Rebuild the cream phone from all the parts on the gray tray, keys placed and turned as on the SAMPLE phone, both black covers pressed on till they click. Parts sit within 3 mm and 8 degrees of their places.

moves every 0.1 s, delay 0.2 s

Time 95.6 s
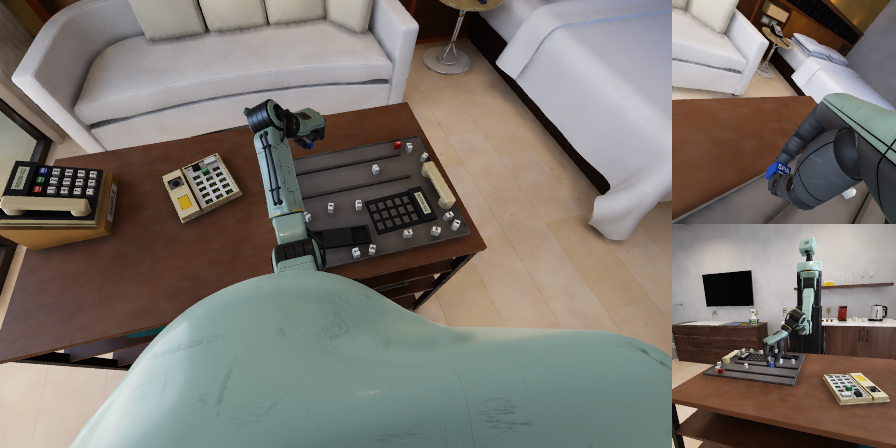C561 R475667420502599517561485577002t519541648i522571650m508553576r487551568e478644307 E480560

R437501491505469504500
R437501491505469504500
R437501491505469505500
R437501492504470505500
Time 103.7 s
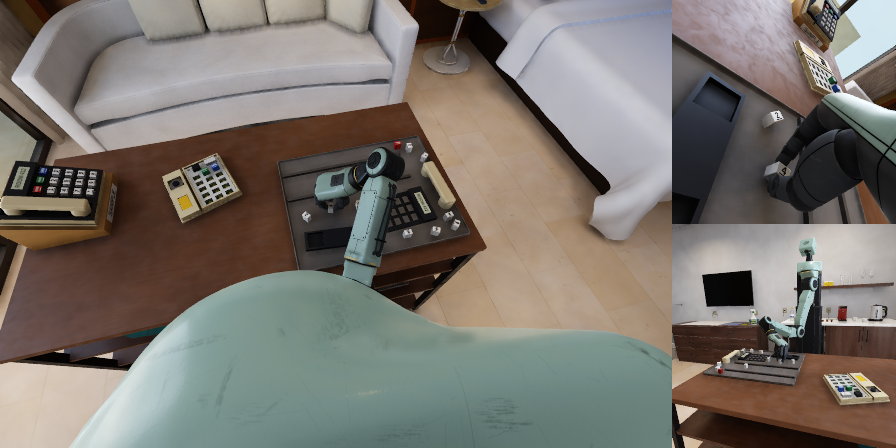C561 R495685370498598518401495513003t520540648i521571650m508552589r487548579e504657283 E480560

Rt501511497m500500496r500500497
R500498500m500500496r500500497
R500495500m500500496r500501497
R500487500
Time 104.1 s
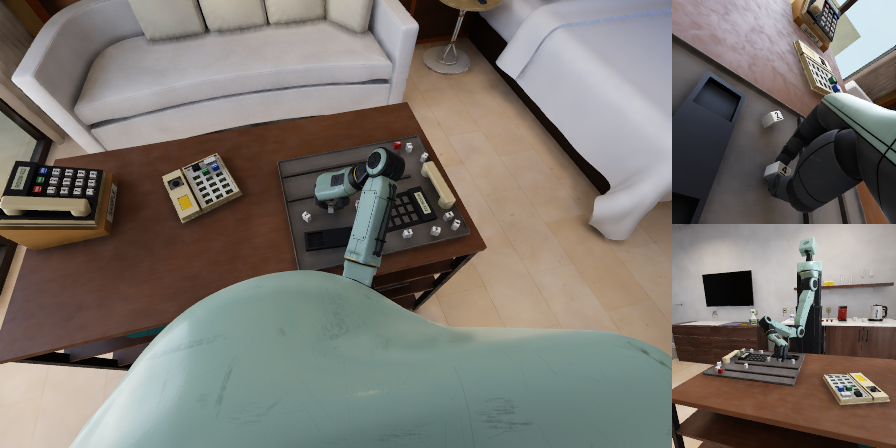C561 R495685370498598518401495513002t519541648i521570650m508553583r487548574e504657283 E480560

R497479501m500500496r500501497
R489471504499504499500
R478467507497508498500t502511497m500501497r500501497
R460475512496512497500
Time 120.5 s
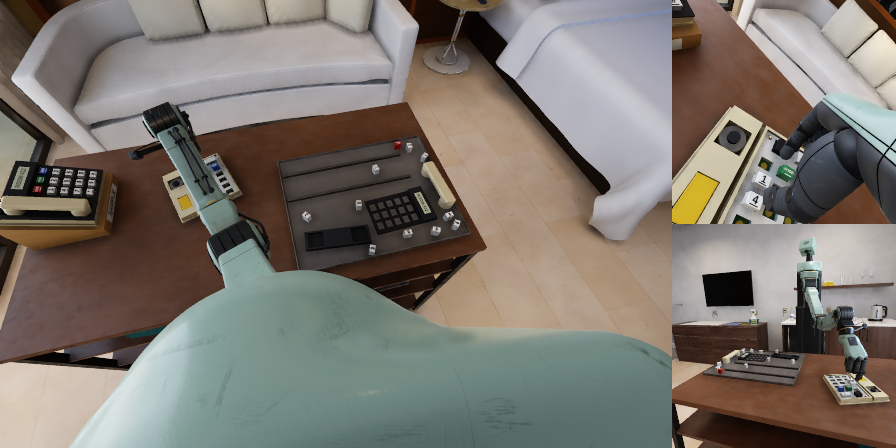C561 R389670398505599490452511587024t519526648i520586650m508552584r487550577e451631309 E480560

R538458509500512501500m500500503r500500501
R549467512500515501500
R555476513500518501500m500501502
R559486513500520501500
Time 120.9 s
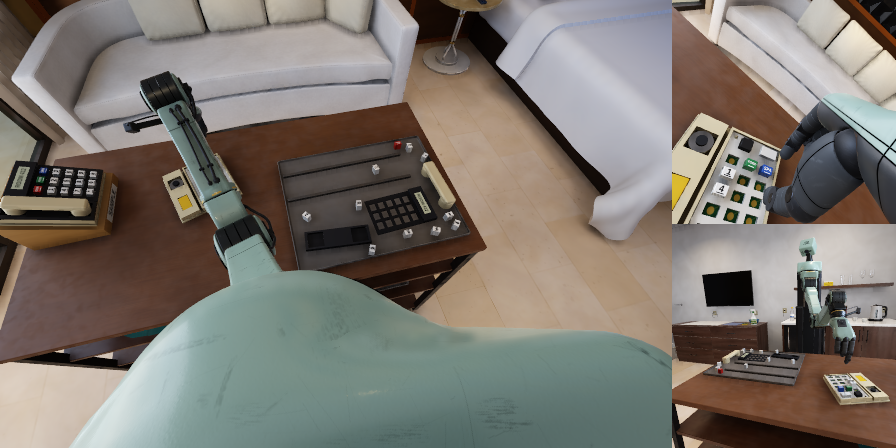C561 R402652401501600491465509593024t519526648i520586650m508552588r487548579e454630312 E480560

R560493514500520502500
R562498514501521502500
R562500514501522501500
R561501514501522500500
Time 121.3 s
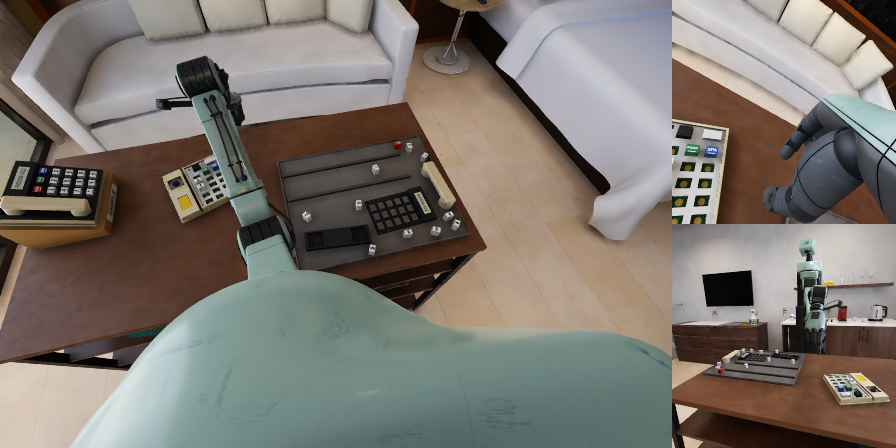C561 R427646406495600493494507600024t519526648i520586650m508552589r487549580e463633314 E480560

R561501514502522500500
R561501513502522501500
R561501514502522501500
R561500514502521500500
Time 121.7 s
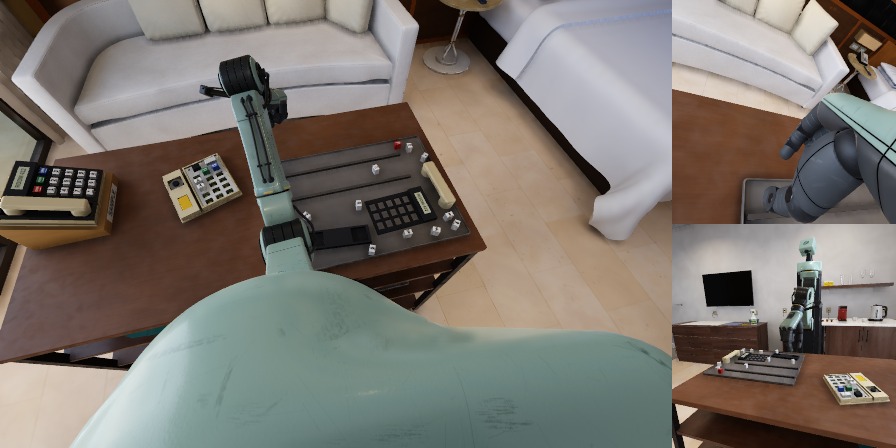C561 R454647412491600498528505596024t519526648i520586650m508552589r487549580e473636314 E480560

R561500514502521500500
R560500514502522500500
R559500515503522499500
R559500515503521499500
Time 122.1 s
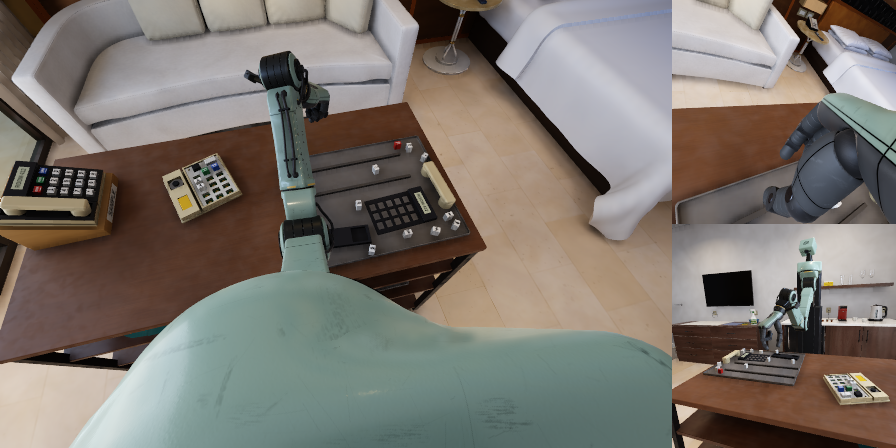C561 R482647418489599504558503582024t519526648i520586650m508552589r487549580e482636316 E480560

R559500514503520499500
R560500514502520499500
R560501514502519499500
R559500514503519498500
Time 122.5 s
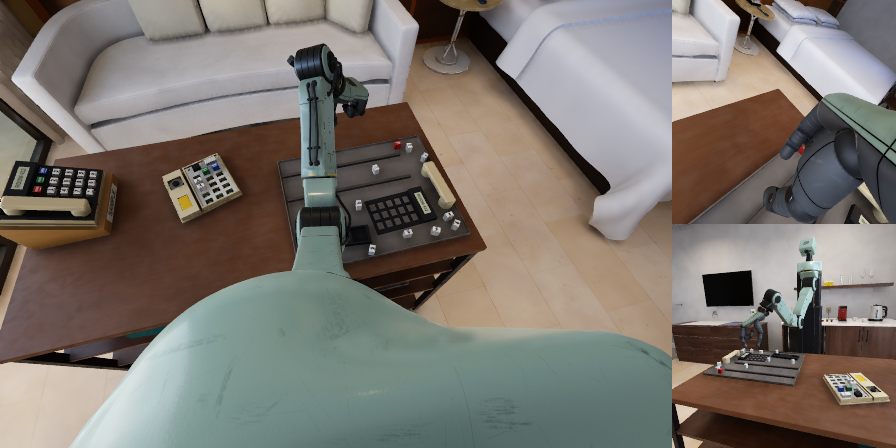C561 R508647424492599511581501559024t519526648i520586650m508552589r487549580e491632320 E480560

R558500513503519498500
R553499511502516498500
R547500509502514498500
R540500508502512499500
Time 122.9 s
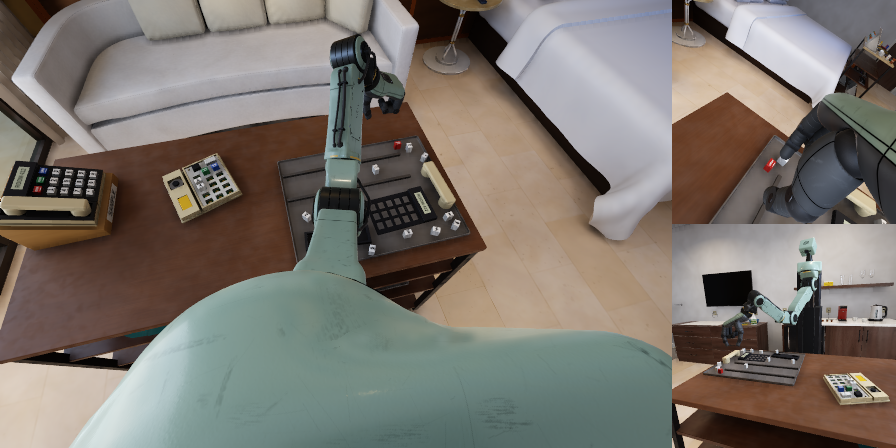C561 R535647430496599515594498534024t519526648i520586650m508552589r487549580e500625327 E480560

R533500506502510499500
R523499505501507499500
R515500503501504499500
R508500502501502499500
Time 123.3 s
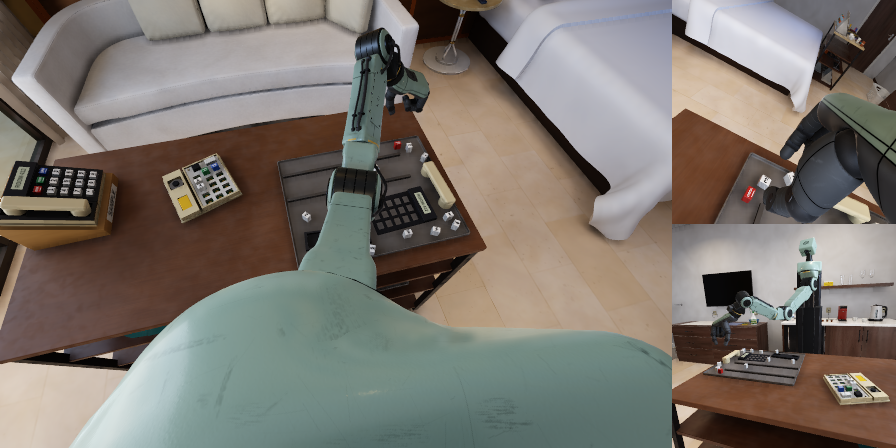C561 R552647433500598517598497517024t519526648i520586650m508552589r487549580e507616331 E480560

R503500500500501499500
hold
hold
hold
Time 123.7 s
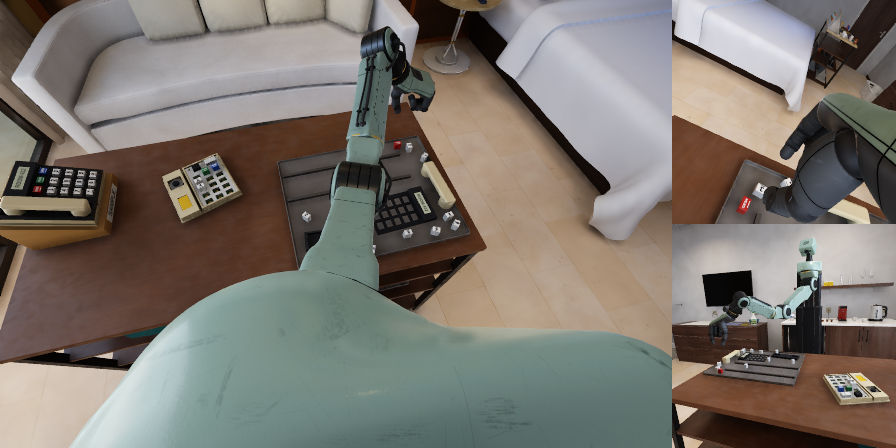C561 R555647434502598518599496514024t519526648i520586650m508552589r487549580e509614333 E480560

R499504500e500504500
R499510500e500511500
R500517500e500518500
R500523500e500521500
R500526500e500522499
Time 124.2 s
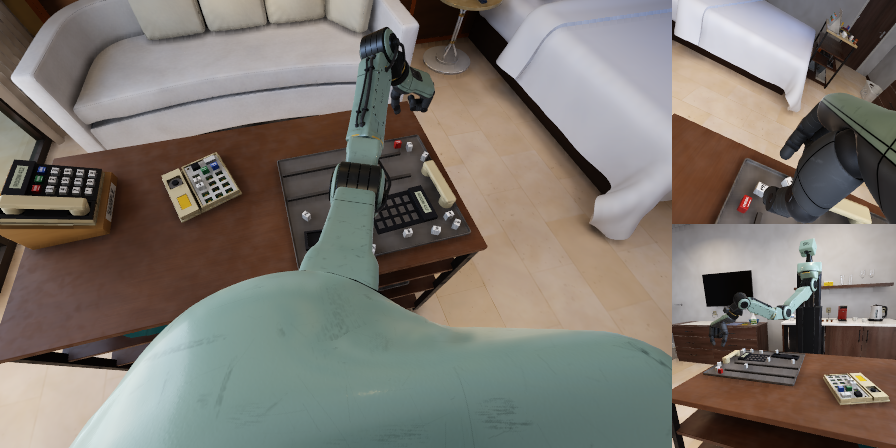C561 R555647434502598518599496514024t519526648i520586650m508552589r487549580e509614333 E480560

R500523500e500521499
R500519500e500520500
R500519500e500520500
R500520500e500520500
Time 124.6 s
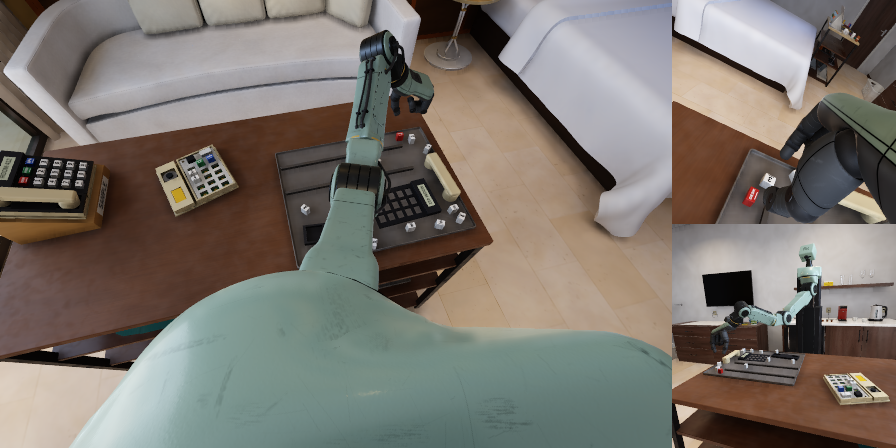C561 R555649434502598518599496515024t519526648i520586650m508552589r487549580e509614332 E480560

R500520500e500520500
R500520500e500520500
R500519500e500520500
R500517500e500520500
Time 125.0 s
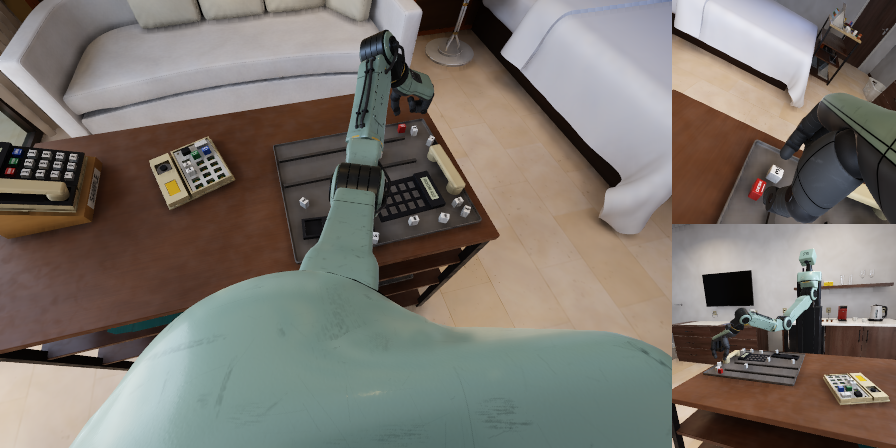C561 R555649434502598518599496514024t519526648i520586650m508552589r487549580e509614332 E480560

R500513500e500518501
R500507500e500510501
hold
hold
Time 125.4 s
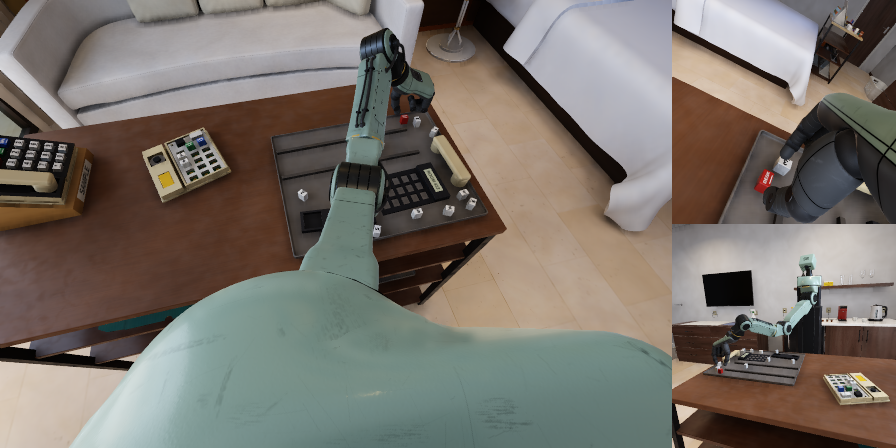C561 R555647434502598518599496514024t519526648i520586650m508552589r487549580e509614333 E480560

hold
hold
R499510502
R499518504t500503500i500496500
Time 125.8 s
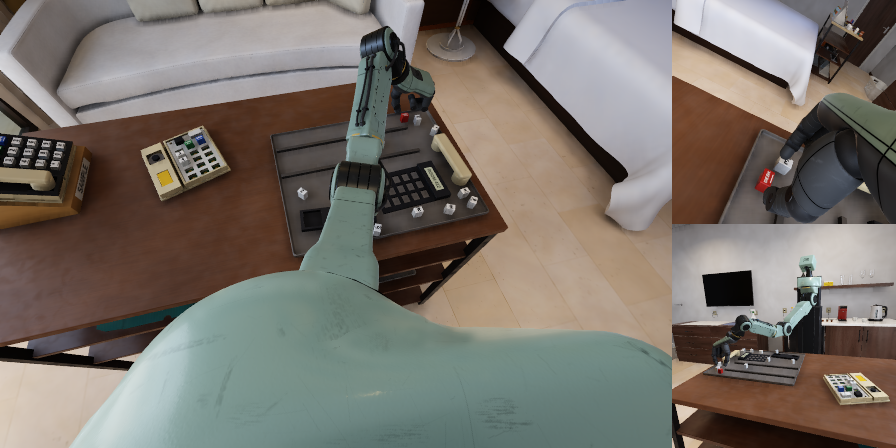C561 R555647434502598518599496514024t519526648i520586650m508552589r487549580e509613333 E480560

R500518504500499500500t500507500i500493500
R500512503t500510500i501490500
R500506501t500510500i501493500
Rt500503500i501495500
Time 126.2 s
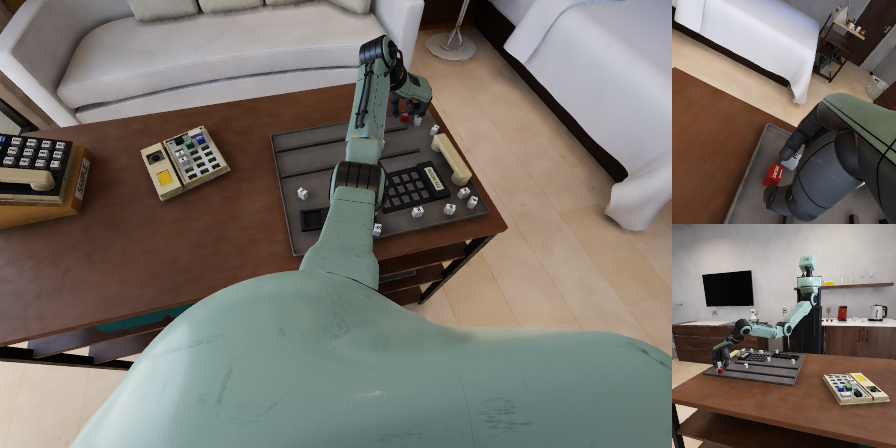C561 R555653435502598518599496515020t519529648i520583650m508552589r487549580e509613333 E480560

R500500499t500502500i500496500
Rt500499500i500498500
Rt501506498i501495498m500500498r500500498
Rt501511497i501491497m500500496r500500496
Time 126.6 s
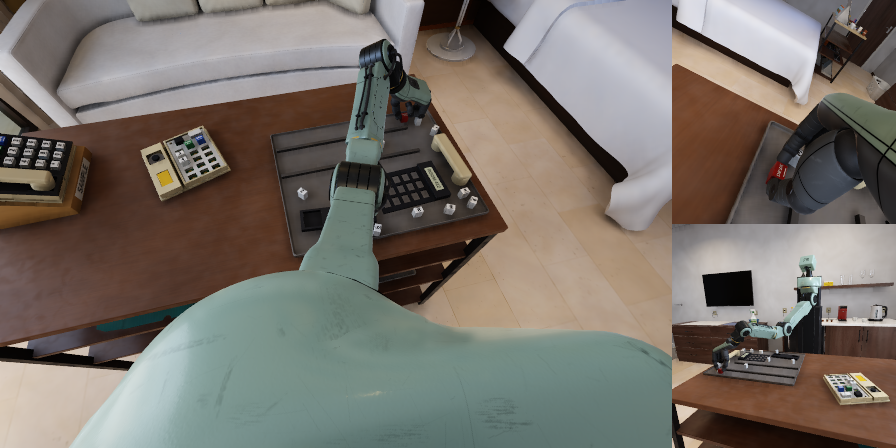C561 R555654435502598518599496515009t519536648i521575650m508553589r487549580e509614333 E480560

Rt501512497i501490497
Ri501490497m500500496r500500496
R500498500i502489497m500500496r500500497
R500495501m500500496r500500497
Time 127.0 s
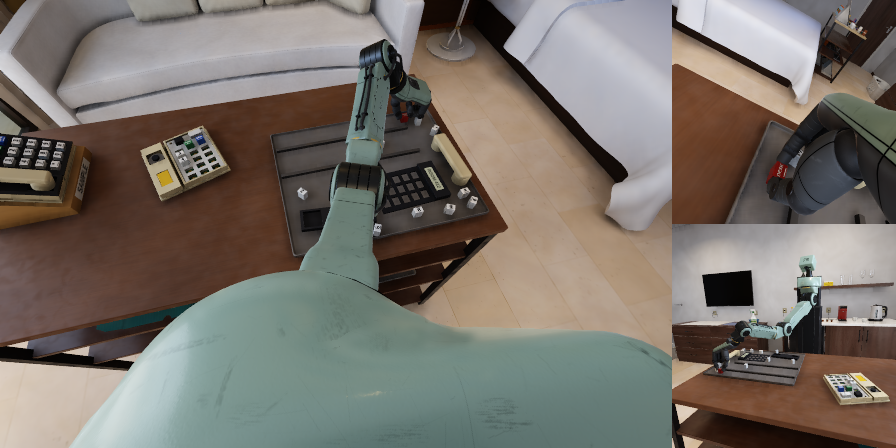C561 R555654435502598518599496515007t519538648i521574650m508553586r487549576e509614332 E480560

R500486501m500500496r500501497
R498478500
R490469499m500500496r500501497
R479465499501499499500
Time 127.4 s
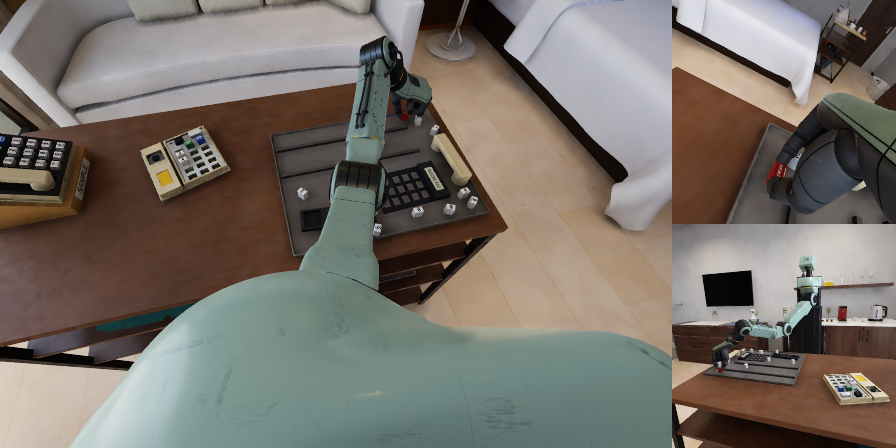C561 R555651435502598518599496515007t519538648i521574650m508553581r487549573e509613333 E480560

R460473500502498499500m500501497r500501497
R444486499502497499500
R437495498502497498500
R436499497503497498500t502511497m500500499r500501499
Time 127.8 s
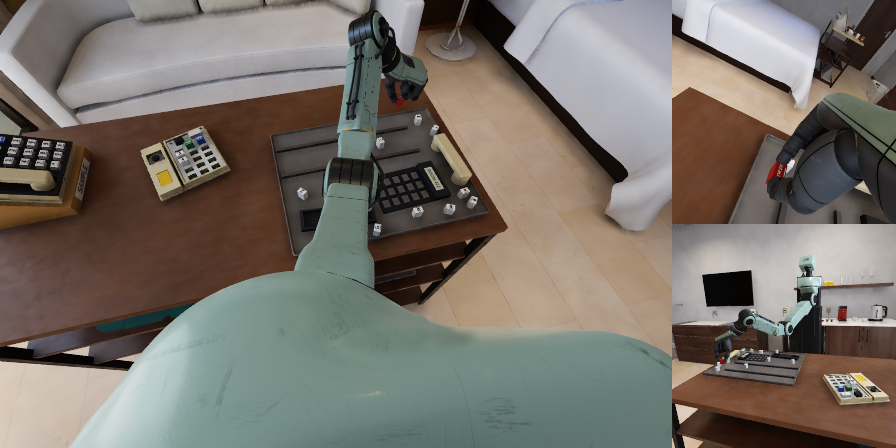C561 R545638436502598520598495517007t519538648i521574650m509553577r487550569e504613334 E480560

R436501495503496498500
R436501493503496498500
R436501492503496499500
R436501492503496499500
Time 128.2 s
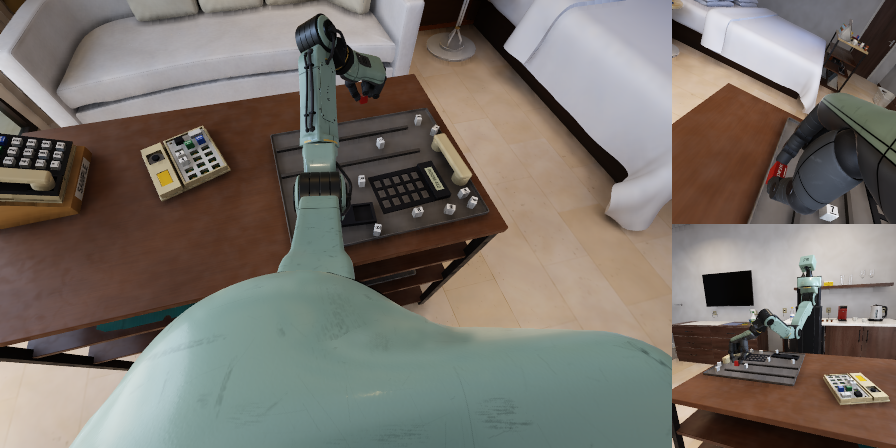C561 R517636435504597525597490522007t520538648i521574650m509554576r487551568e489619331 E480560

R437501490503496499500
R438500489503496499500
R438501488503496499500
R438501487503497499500
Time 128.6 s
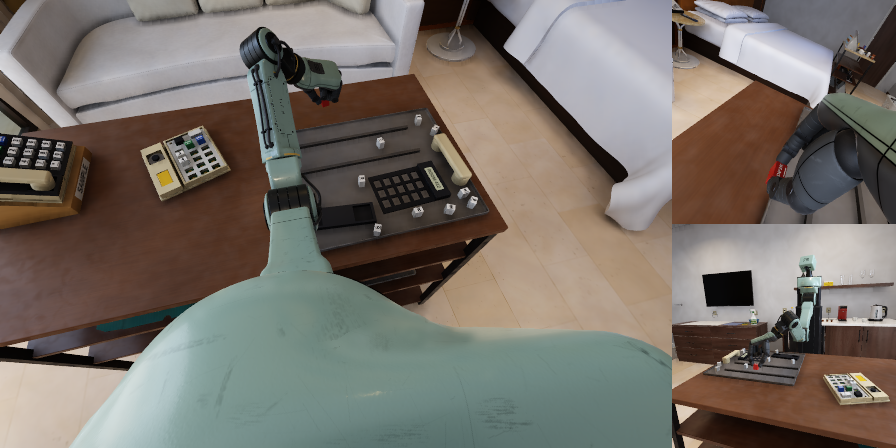C561 R488636431505595530595487527007t520538648i521574650m509554576r487552568e475623326 E480560

R438500485503497499500
R439500484503496499500
R439501483503495499500
R439501482503496499500
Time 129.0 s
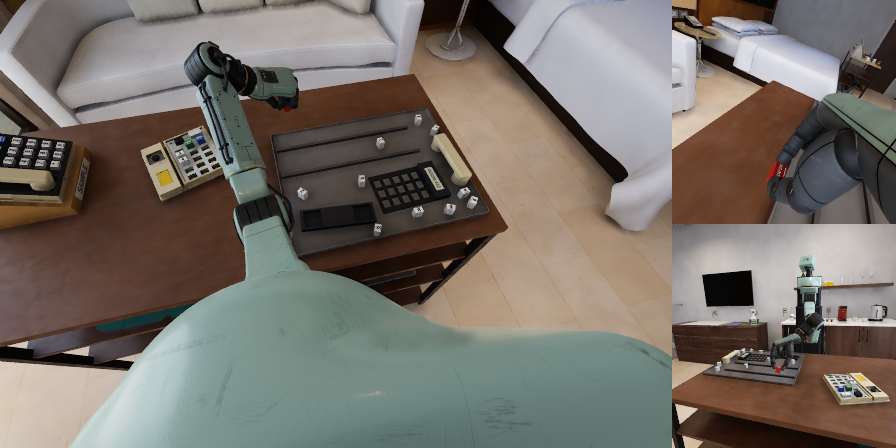C561 R461637426505593535594483531007t520538648i521574650m509554576r487552568e461625320 E480560

R440500481504496499500
R440500480504496499500
R441500478503496499500
R441500477503496500500
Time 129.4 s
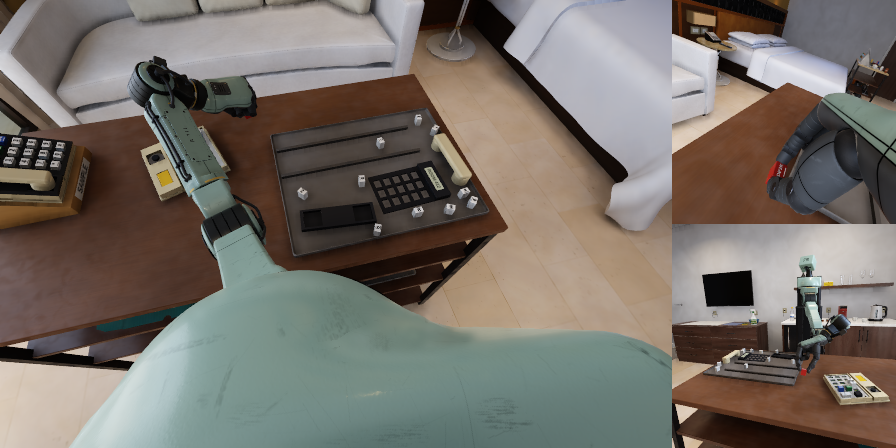C561 R433637419505591541591479536007t520538648i521574650m509554576r487552568e448624314 E480560

R442501477504496500500
R443501476504496499500
R448504476503496499500
R455508479502497500500
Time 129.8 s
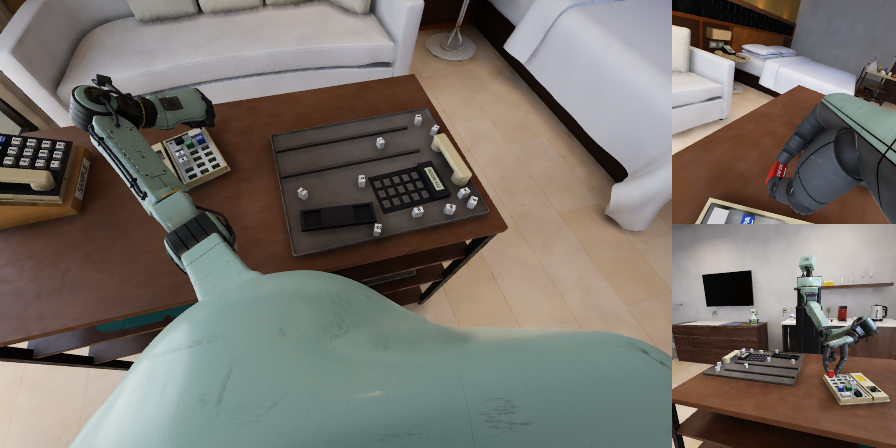C561 R406637409504588546589475539007t520538648i521574650m509554576r487552568e435621307 E480560

R468516485502498501500
R481523491501498501500
R492524496
R498518500
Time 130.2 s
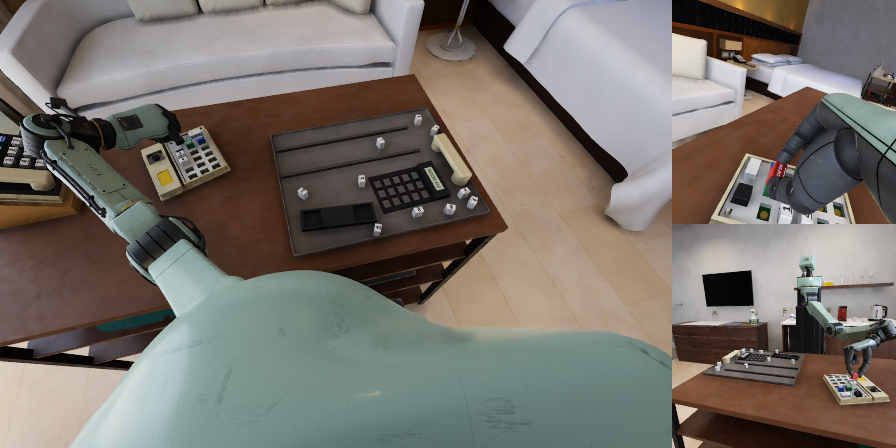C561 R386641401503586551587472542007t520538648i521574650m509554576r487552568e426616301 E480560

R501509500
R501502500
hold
hold
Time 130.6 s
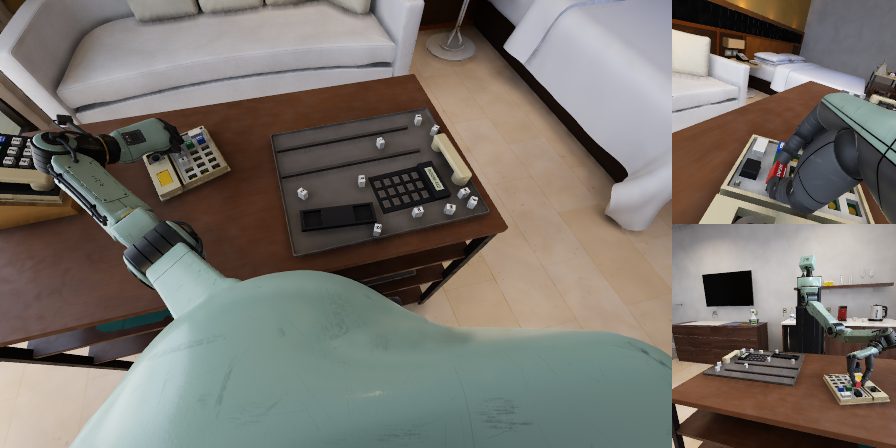C561 R384649400502586551586473543007t520538648i521574650m509554576r487552568e425616300 E480560

R501502500500499499500
R502505500
R501506500499499500500
R500505500
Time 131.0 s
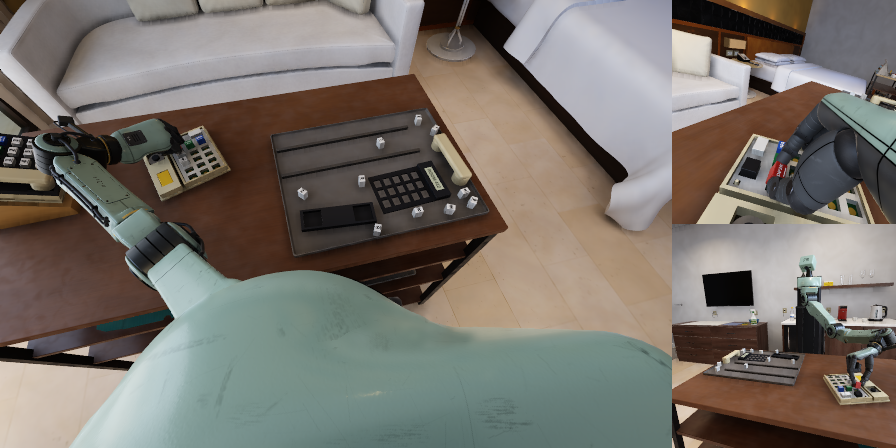C561 R385649400502586550586472544007t520538648i521574650m509554576r487552568e426617300 E480560

hold
R500501499
R500501498
R500501498498500500500
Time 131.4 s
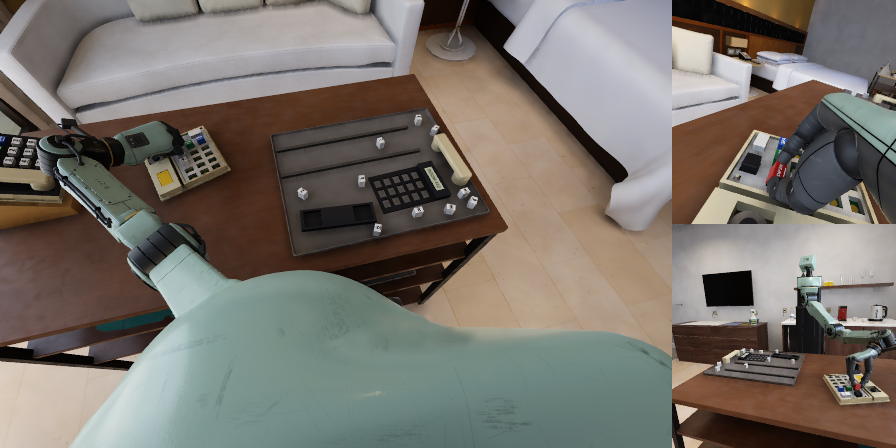C561 R385651400502587550585473544007t520538648i521574650m509554576r487552568e426618300 E480560

R501500501493500501500
R502500504488500503500
R502501507484500503500
R501502508483500502500
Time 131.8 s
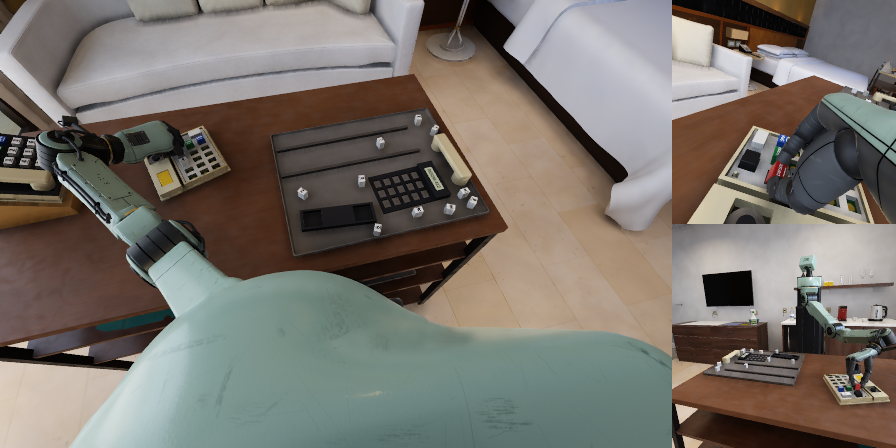C561 R385652399501590543586477546007t520538648i521574650m509554576r487552568e426616301 E480560

R500501505489500501500
hold
hold
hold
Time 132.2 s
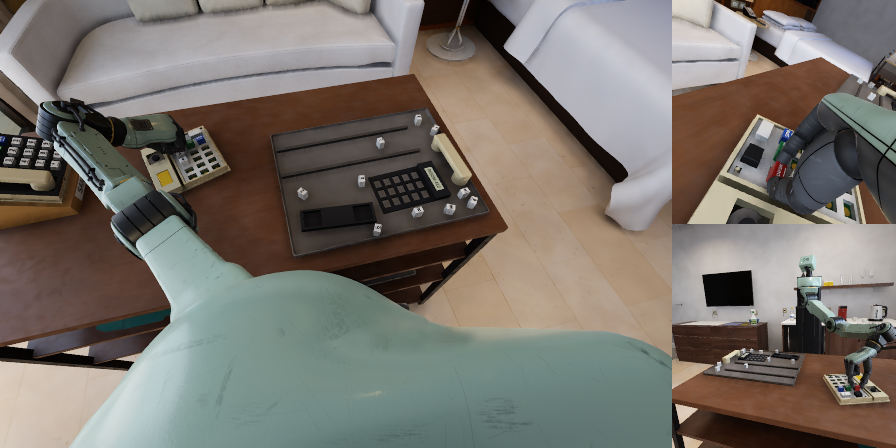C561 R385653401498597526586489549007t520538648i521574650m509554576r487552568e425605309 E480560

R500500500t501508498i501492498
R500501500t500503499i500497499
Rt500499500i500501500
hold
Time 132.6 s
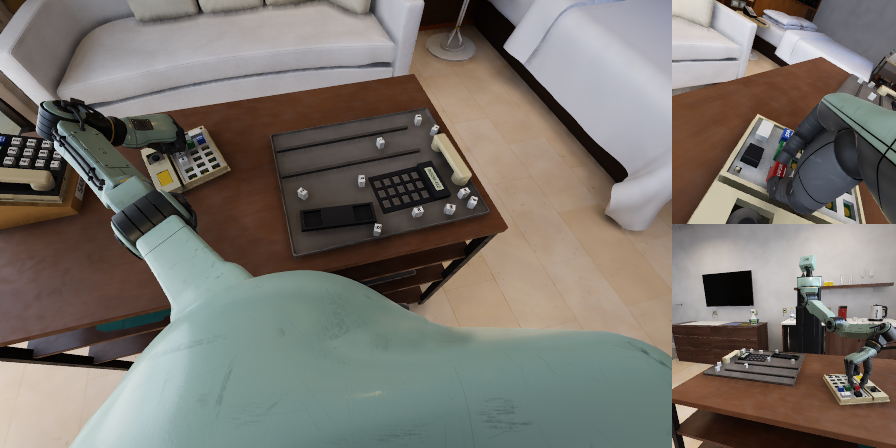C561 R385653401498597526586489549007t520538648i521574650m509554576r487552568e425605309 E480560

R500500500t500498500
R500499500i500500499
R500496500t500496500i500502499
R500492500t500492501i499506500m500499504r500499503
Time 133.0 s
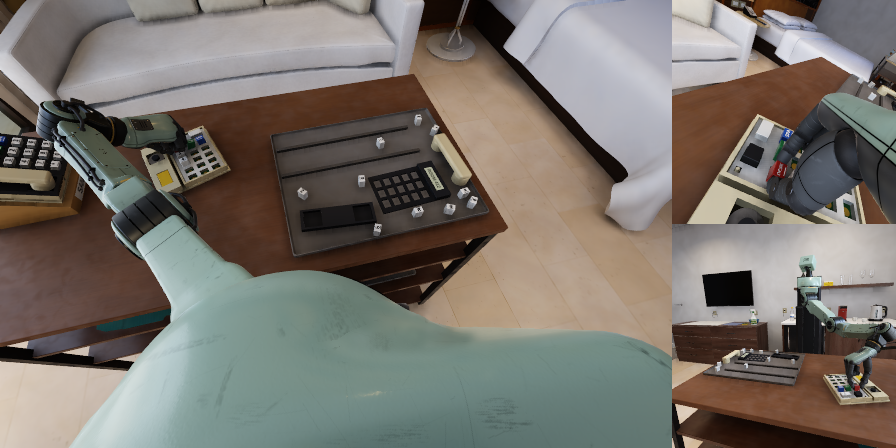C561 R385652401498597526586489549009t520537648i521576650m509554576r487552568e425605309 E480560

R500487500t500492501i499507501m500499507r500497507
R500483500t500496501i499504501m500500507r500497508
R500483500m499500507r500498507
R500486500m499500503r500500505
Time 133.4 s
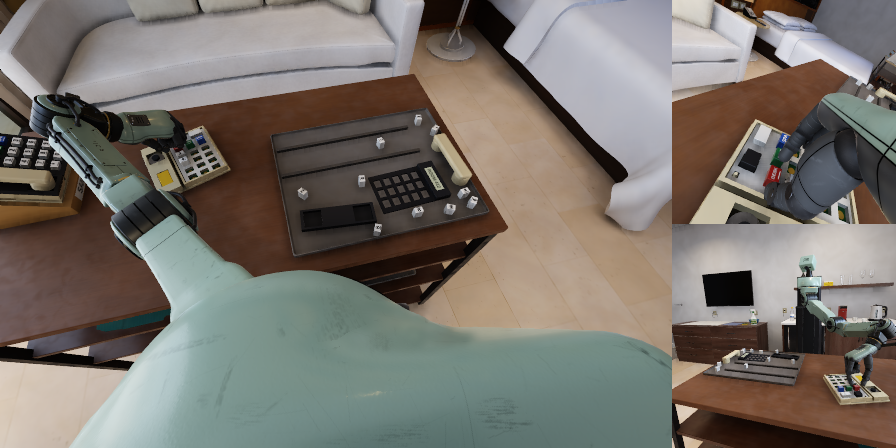C561 R385648401498597526586489549019t520530649i520582650m509553581r487549572e425605309 E480560

R500489500m500500503
R500491500m500500503r500500502
R501495500
Rm500500503r500500501
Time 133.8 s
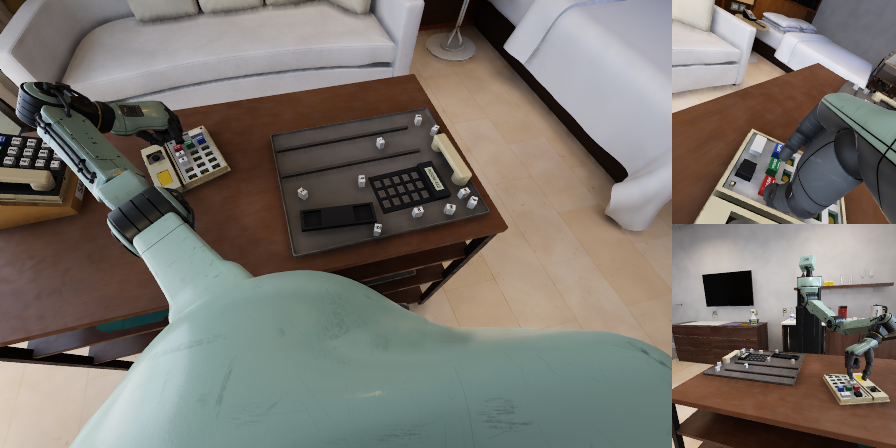C561 R385642401498597526586489549019t520530649i520583650m508553586r487549579e424603309 E480560

hold
hold
R500498500
R500492500e500492500
R500483500e500483500
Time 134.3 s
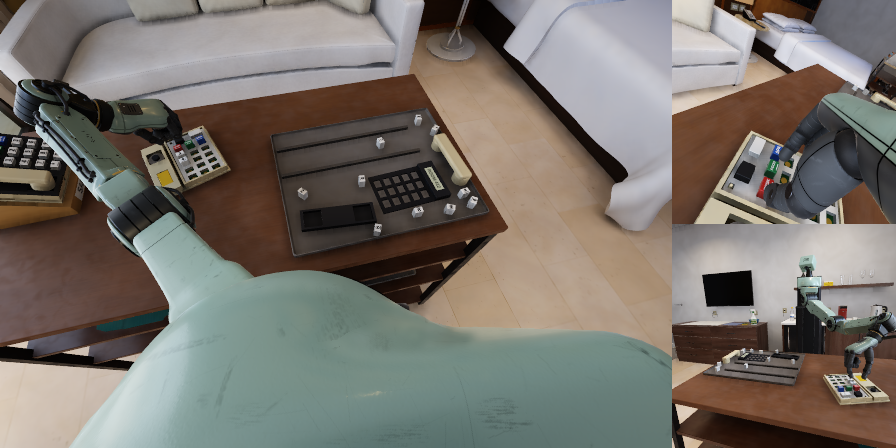C561 R385641401498597526586489549019t520530649i520583650m508552589r487548580e424603309 E480560

R500477500e500478500
R500474499e500478500
R500476500e500479500
R500480500e500480500
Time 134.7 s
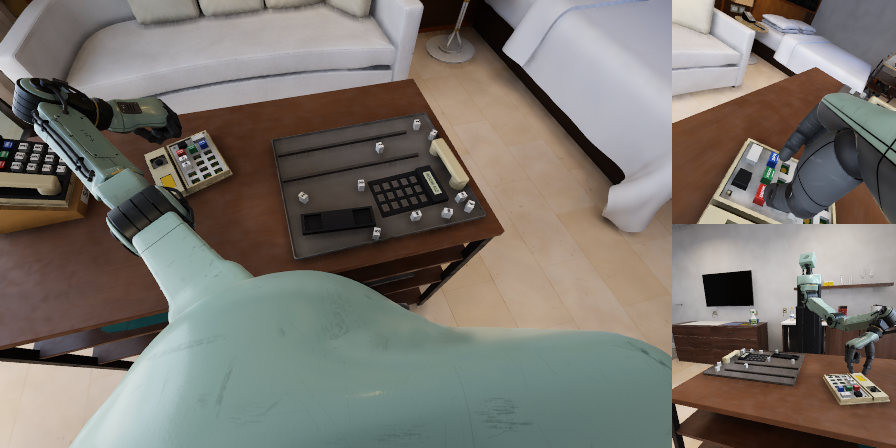C561 R385641401498597526586489549019t520530649i520583650m508552589r487548580e424603309 E480560

R500481500e500480500
R500482500e500480500
R500487500e501482500
hold
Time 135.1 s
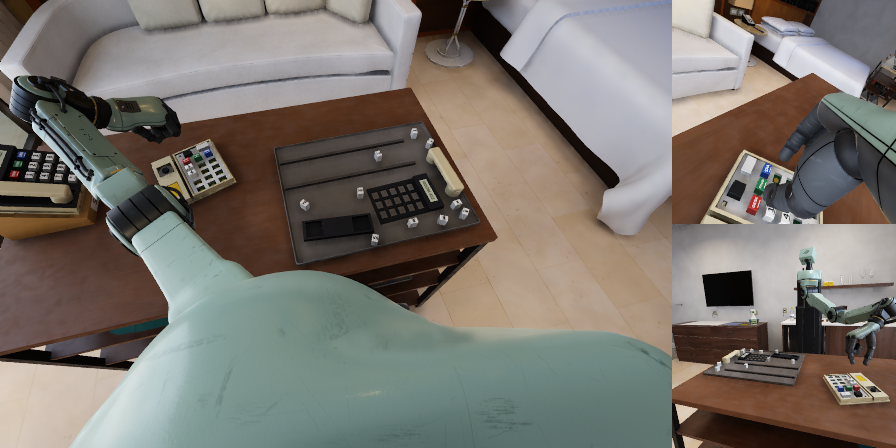C561 R385640401498597526586489549019t520530649i520583650m508552589r487548580e424603309 E480560

hold
hold
hold
hold
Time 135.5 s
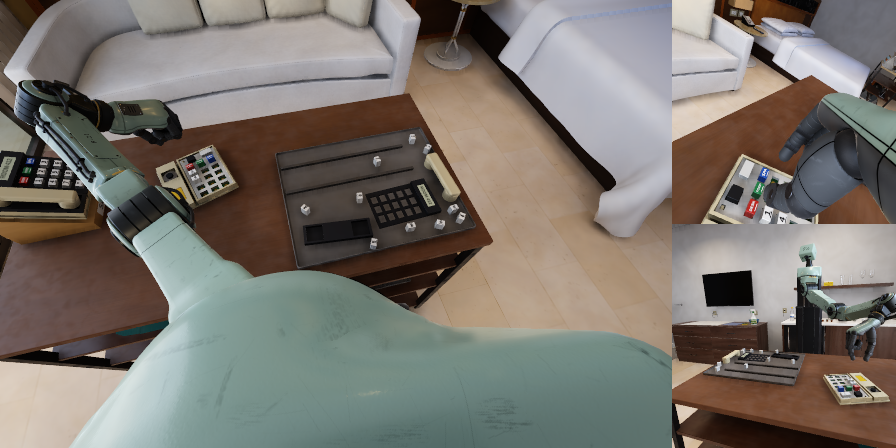C561 R385642401498597526586489549019t520530649i520583650m508552589r487548580e424603309 E480560

R510499504500497500500
R520500508500494501500
R529501510500492501500
R533500511500491500500
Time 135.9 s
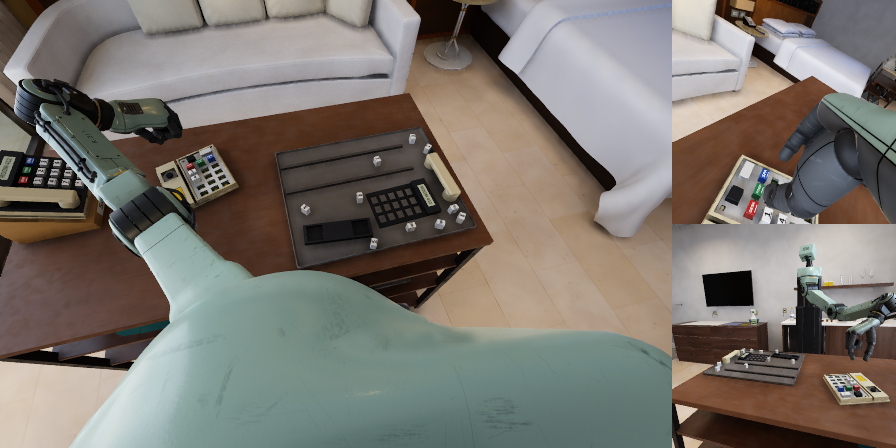C561 R387641402498597526585489551019t520530649i520583650m508552589r487548580e426605310 E480560

R538500512500490500500
R543500513501489501500
R548500513501488501500
R554500512500487501500
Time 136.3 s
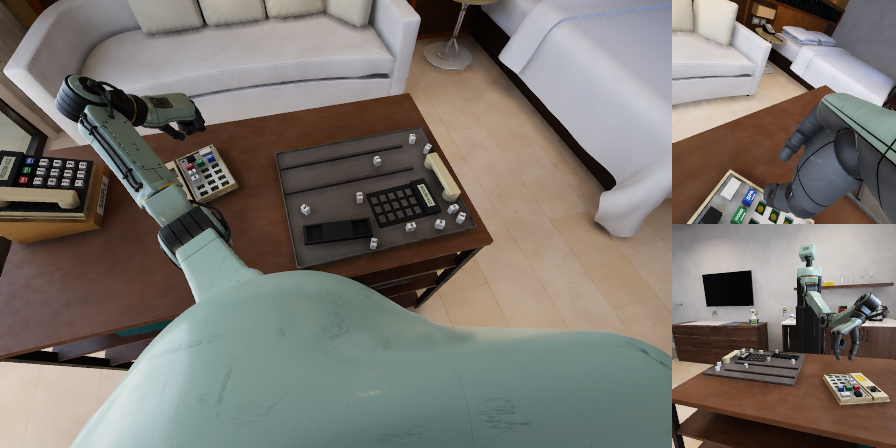C561 R401641406493597525577490562019t520530649i520583650m508552589r487548580e437620309 E480560

R559500511500486501500
R562500510501486501500
R562501508500487501500
R562501505500488501500
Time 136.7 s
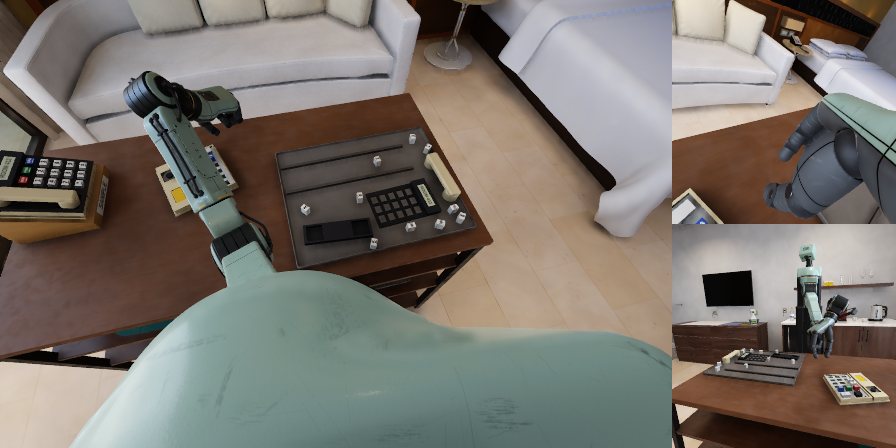C561 R424641411486596523563491577019t520530649i520583650m508552589r487548580e455634308 E480560

R562500503500488501500
R563500500500489501500
R563500497500490501500
R562500495500490501500
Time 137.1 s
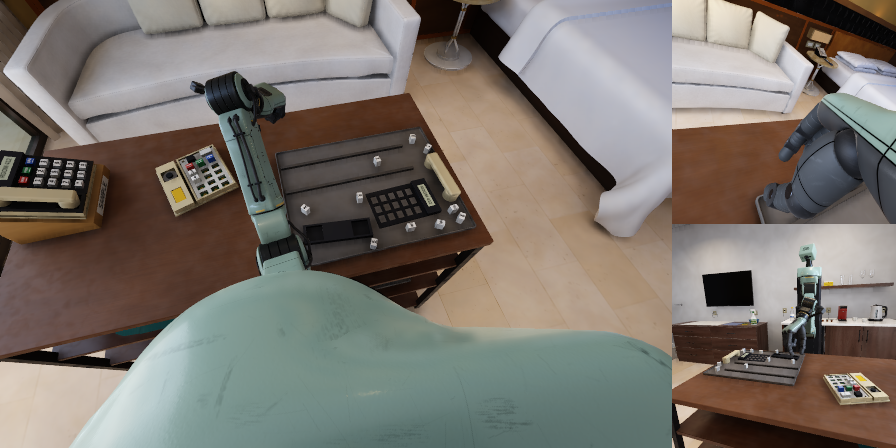C561 R452641413480596520547491588019t520530649i520583650m508552589r487548580e473642307 E480560

R561500493500491501500
R561500490500492501500
R560500487499492501500
R559500485499493501500
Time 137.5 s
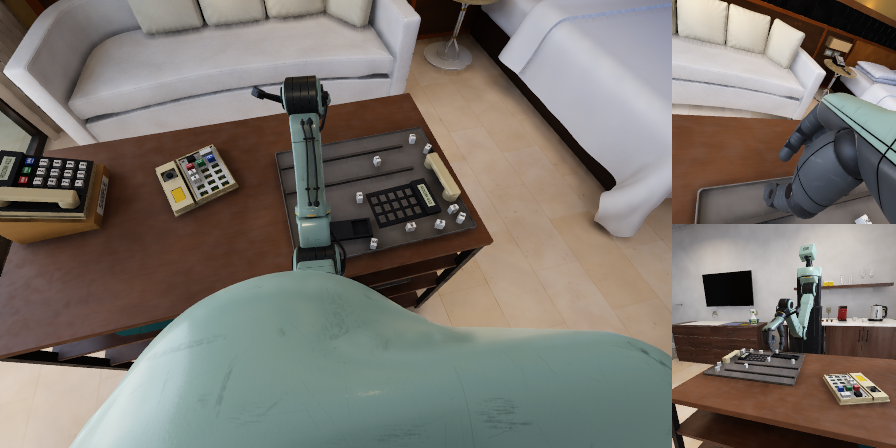C561 R479641410476596517533491594019t520530649i520583650m508552589r487548580e490646305 E480560

R559500482499494501500
R558500479499495501500
R557500477499495501500
R556500474499496501500
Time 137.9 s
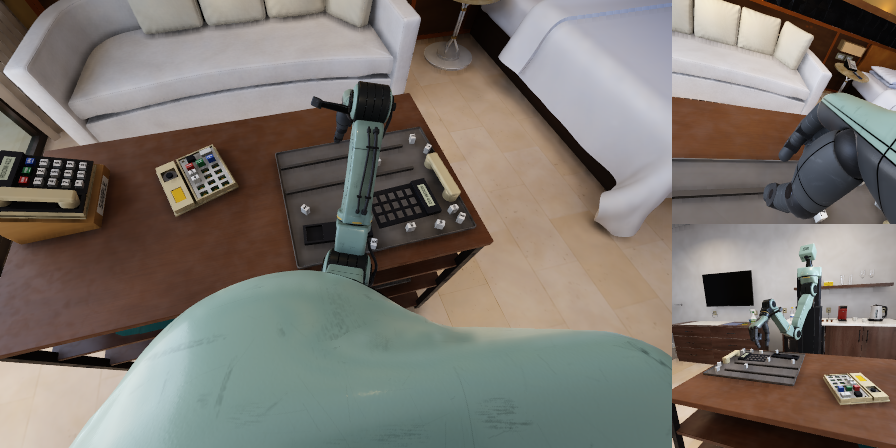C561 R506641403473595514522492597019t520530649i520583650m508552589r487548580e505647302 E480560

R555500472499497501500
R552501469499498501500
R551500466
R550500464499501501500
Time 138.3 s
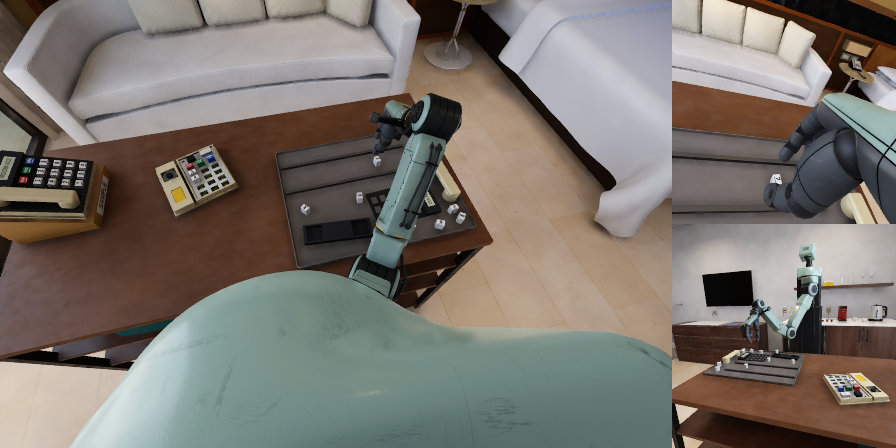C561 R531641391471595511516493599019t520530649i520583650m508552589r487548580e519648297 E480560

R548500462
R545502459499502501500
R543505458499503501500
R539514457498504501500
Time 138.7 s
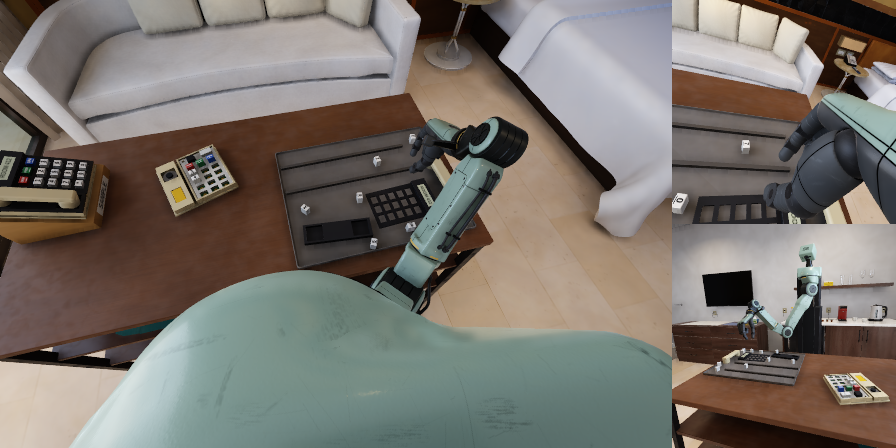C561 R553642374469594511516494598019t520530649i520583650m508552589r487548580e529648289 E480560

R534523459498505501500
R526532466499505501500
R517537476499503501500
R510537486499502500500
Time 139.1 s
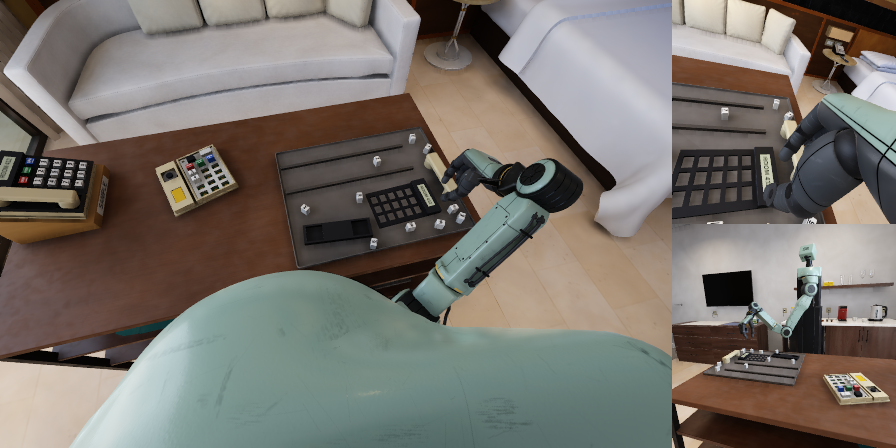C561 R570647355468594512522495597019t520530649i520583650m508552589r487548580e534651277 E480560

R505532493
R501525497
R500518499
R500509500
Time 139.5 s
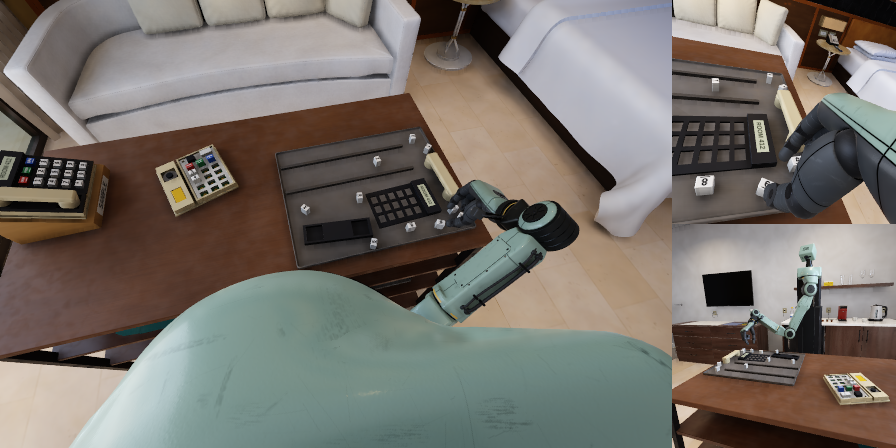C561 R576663348467594513526496597019t520530649i520583650m508552589r487548580e529656269 E480560

hold
hold
hold
R497508502500501500500t499504500i500495500
R494516503t500508500i501492500
